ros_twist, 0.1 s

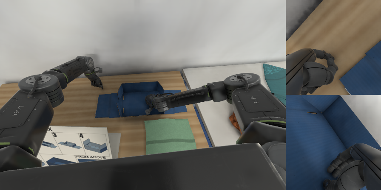R 446 -80 15, 0 0 -100, 94 35 0, 13, tips 13 26 104, 18 53 105, 3 52 105, -11 53 103, -23 54 92. L 575 250 49, -67 2 -74, -74 2 67, 0, tips 27 -66 80, 24 -92 102, 5 -34 54, -8 -31 49, -19 -31 46. Base. Head -6 57. Camera 122 -7 650, 54 -5 -84, -10 -99 0

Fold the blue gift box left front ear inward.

right_twist: {linear: {x: 0.002, y: -0.002, z: 0.089}, angular: {x: 0.00, y: 0.00, z: 0.00}}
right_gripper: {position: 0.038}
right_thumb: {thumb_x: 0.001, thumb_y: -0.054, thumb_z: -0.005}
right_index: {index_x: 0.000, index_y: 0.053, index_z: -0.004}
right_middle: {middle_x: 0.000, middle_y: 0.034, middle_z: 0.000}
right_ring: {ring_x: 0.000, ring_y: 0.024, ring_z: 0.000}
right_little: {little_x: 0.000, little_y: 0.033, little_z: 0.000}
left_twist: {linear: {x: 0.005, y: 0.000, z: -0.004}, angular: {x: 0.00, y: 0.00, z: 0.00}}
left_gripper: {position: 0.000}
left_thumb: {thumb_x: 0.000, thumb_y: 0.000, thumb_z: 0.000}
left_index: {index_x: 0.000, index_y: 0.000, index_z: 0.000}
left_middle: {middle_x: 0.000, middle_y: 0.000, middle_z: 0.000}
left_ring: {ring_x: 0.000, ring_y: 0.000, ring_z: 0.000}
left_little: {little_x: 0.000, little_y: 0.000, little_z: 0.000}
cmd_vel: {linear: {x: 0.000, y: 0.000}, angular: {z: 0.00}}
head: {pan: 0.00, tilt: 0.00}
